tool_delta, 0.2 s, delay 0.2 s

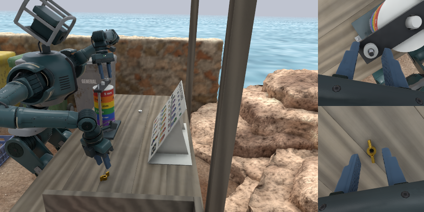R -199 538 762, 15 96 22, 84 -1 -54, 34. L -279 328 1259, 16 97 -20, -74 -2 -67, 35. Base. Camera 613, 1 37 93, 100 -2 0

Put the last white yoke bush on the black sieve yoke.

R500500500 L509447451500501500500 B500500500
